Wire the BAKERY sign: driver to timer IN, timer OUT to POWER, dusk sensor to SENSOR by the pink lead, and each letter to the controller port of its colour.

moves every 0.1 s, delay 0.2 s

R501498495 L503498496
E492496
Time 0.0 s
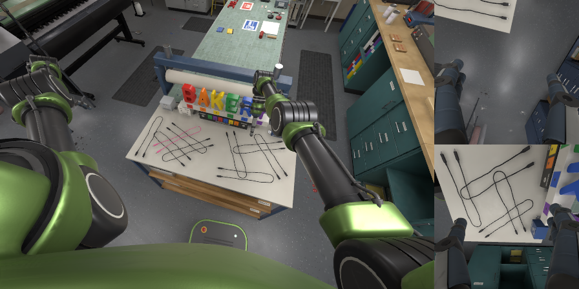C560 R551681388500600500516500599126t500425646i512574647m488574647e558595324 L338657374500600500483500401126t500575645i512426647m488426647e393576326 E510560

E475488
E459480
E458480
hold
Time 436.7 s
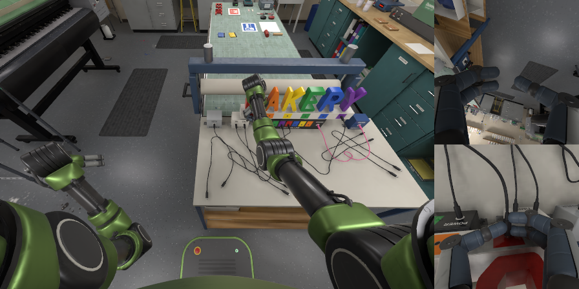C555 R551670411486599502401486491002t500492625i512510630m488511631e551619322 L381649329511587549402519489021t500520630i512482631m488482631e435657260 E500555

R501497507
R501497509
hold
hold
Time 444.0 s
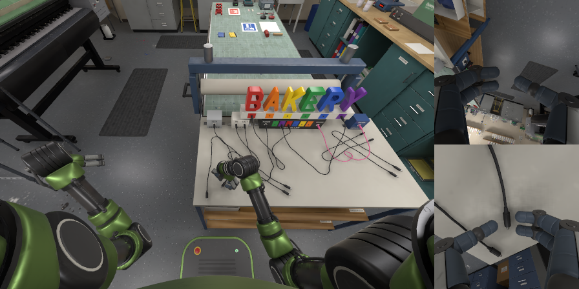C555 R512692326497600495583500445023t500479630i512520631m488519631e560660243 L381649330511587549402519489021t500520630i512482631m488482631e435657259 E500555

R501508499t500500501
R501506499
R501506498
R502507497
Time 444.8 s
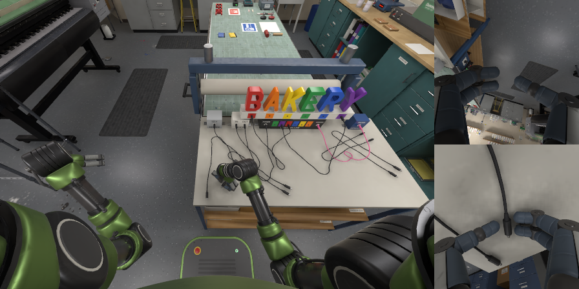C555 R512696327496600496583501445019t500481628i512518630m488518631e561660242 L381649330511587549402519489021t500520630i512482631m488482631e435657260 E500555

Rt500503502i500496501m500495500
hold
Rt500503501i500496501m500495500
Rt500503501i500496501m500495500
Rt500503502i500496501m500495500
Ri500496501m500495500
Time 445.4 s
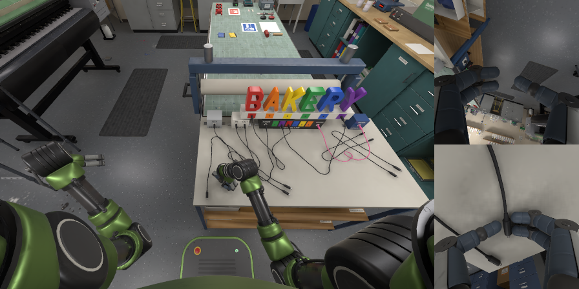C555 R512696327496600496583501445012t500484628i512514630m488514631e561660241 L381649330511587549402519489021t500520630i512482631m488482631e435657260 E500555

R502506498t500497502i500496501m500500499
Rt500499501i500501500m500499499
Rt500502499i500499499m500497498
Rt500505498i500498499m500495498
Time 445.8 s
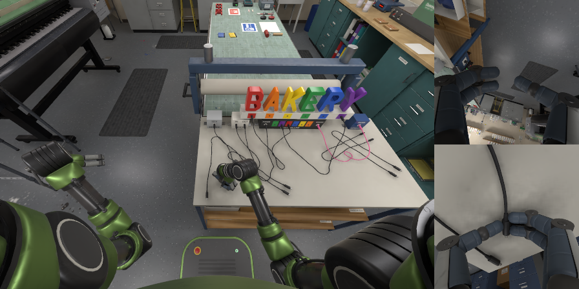C555 R512696327496600496583501445007t500487628i512511630m488511631e561660242 L381649330511587549402519489021t500520630i512482631m488482631e435657260 E500555

Rt500505498i500497499
hold
Rt500504499
hold
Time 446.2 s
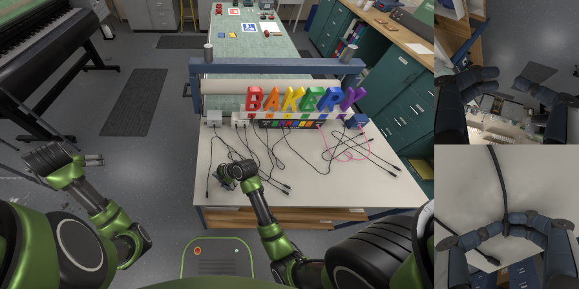C555 R512696327496600496583501445006t500487627i512510629m488510630e561660241 L381649330511587549402519489021t500520630i512482631m488482631e435657260 E500555

hold
R501503499t500503500i500498500
R501500499t500502500m500497499
R501498499i500499501
R501496500t500502501
R501496500m500497499
hold
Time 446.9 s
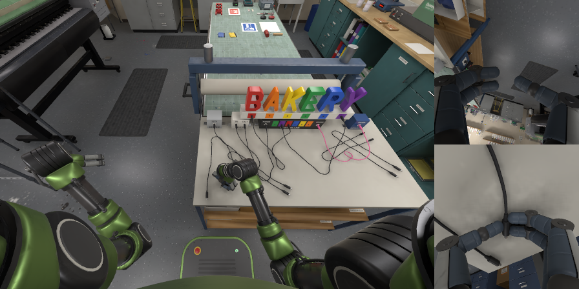C555 R512696326497600495583500445006t500487627i512510629m488510630e561660242 L381649330511587549402519489021t500520630i512482631m488482631e435657260 E500555

Rt500503499i500498499
hold
hold
Rt500505497i500496498m500495498
Rt500512492i500491495m500490494
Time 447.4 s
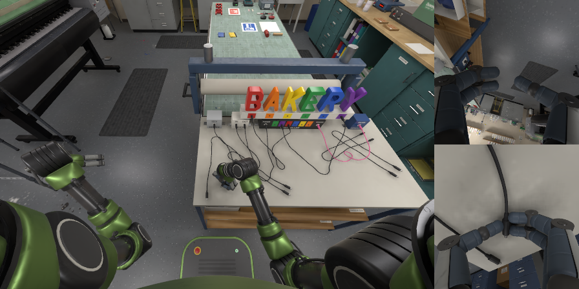C555 R512695326497600495583500445006t500487629i512511630m488510631e561660242 L381649330511587549402519489021t500520630i512482631m488482631e434657259 E500555

Rt500518486i500485491m500484490
Rt500520484i500484490m500482489
Rt500518486m500482489
Ri500484490
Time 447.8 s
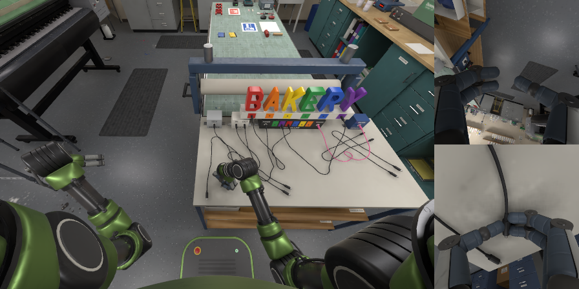C555 R512695327497600495583500445003t500489627i512510630m488510630e561660242 L381649330511587549402519489021t500520630i512482631m488482631e434657259 E500555

Rt500516489m500482488
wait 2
R501495499
R501491499
R500485499
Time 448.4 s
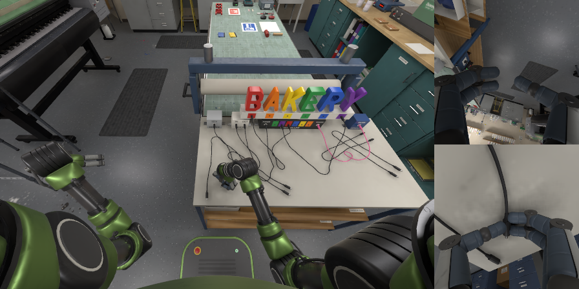C555 R512695327497600495583500445002t500491625i512510630m488510631e561660242 L381649330511587549402519489021t500520630i512482631m488482631e435657259 E500555

R500480499501499500500
R500468500503495499500
R500455502507490497500
R499440504512483495500
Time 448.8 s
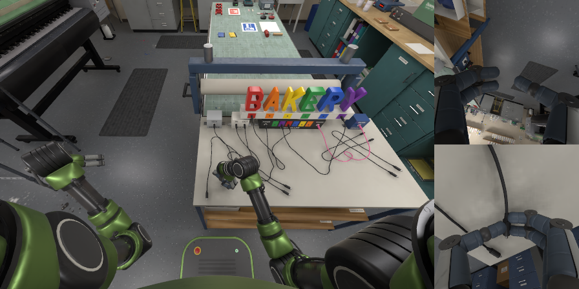C555 R512691326497600495583500445002t500491625i512510630m488510631e560660243 L381649330511587549402519489021t500520630i512482631m488482631e435657259 E500555

R499428506516477493500
R500422506520471491500
R500419507523468489500
R499422511524466487500
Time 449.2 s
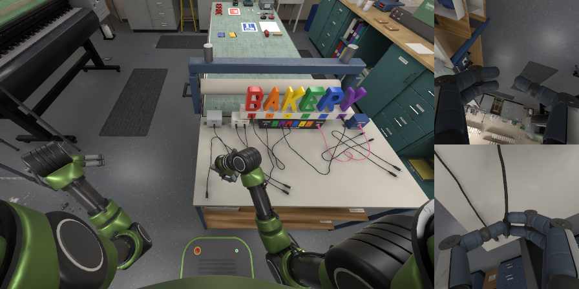C555 R512672328502600508592502461002t500491625i512510630m488510631e558660247 L381649330511587549402519489021t500520630i512482631m488482631e434657259 E500555

R497425517526466485500
R491431527528467485500
R486436537531469486500
R481441543533472486500
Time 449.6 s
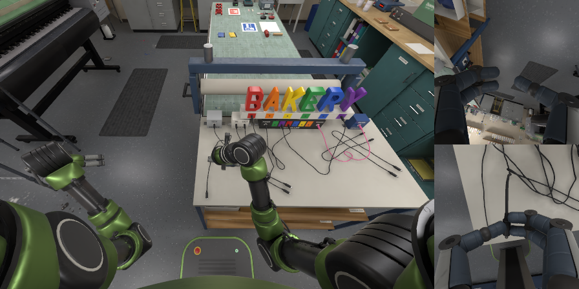C555 R511647333507593536600494497002t500491625i512510630m488510631e553658259 L381649330511587549402519489021t500520630i512482631m488482631e435657259 E500555

R479444545535473486500
R480448542536475485500
R481450537536476483500
R484453531536478480500
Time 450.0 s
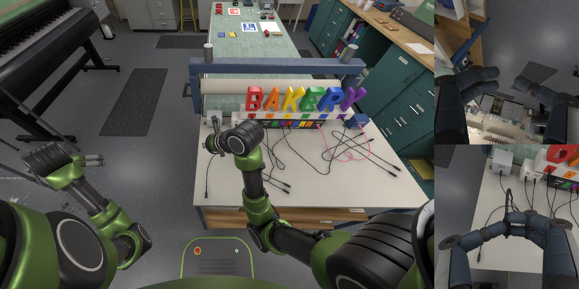C555 R505628347503573568594475522002t500491625i512510630m488510631e545655270 L381649329511587549402519489021t500520630i512482631m488482631e435657259 E500555

R486455526536480477500
R489457522536482475500
R491458518535484472500
R494460514533487470500
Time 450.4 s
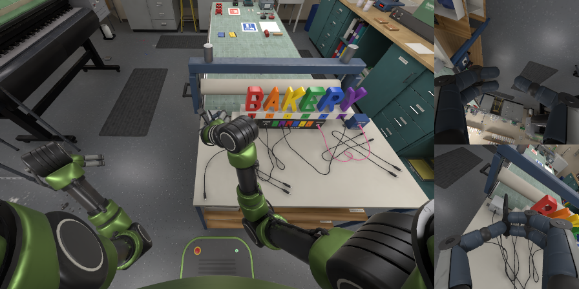C555 R499613358496542591579446528002t500491625i512510630m488510631e541653274 L381649329511587549402519489021t500520630i512482631m488482631e435657259 E500555

R497461511532489467500
R499462509530491465500
R501463507528492463500
R502463505525494461500
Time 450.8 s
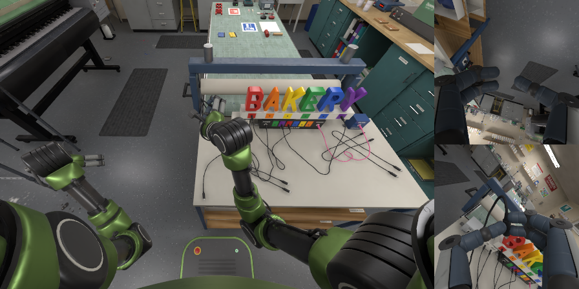C555 R497600364490509599553416513002t500491625i512510630m488510631e539653273 L381649329511587549402519489021t500520630i512482631m488482631e435657259 E500555

R503463504523496459500
R505461503520498458500
R506460502517499457500
R508459500514500455500
